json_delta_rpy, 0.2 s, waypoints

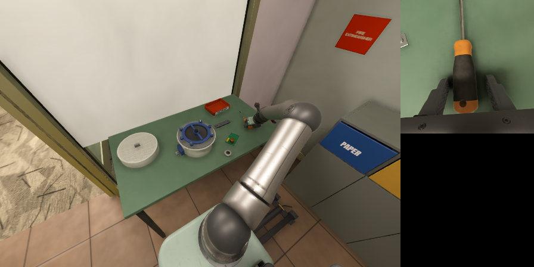R 469 -558 18, 47 -16 -87, -32 -95 0, 54. Base. Camera 1 110 722, 59 -34 -73, -50 -86 0

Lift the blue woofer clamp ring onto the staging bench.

{"arm": {"position": {"x": 0.0, "y": -0.1, "z": 0.7}, "rotation": {"roll": 0.1, "pitch": -0.1, "yaw": 0.1}}}
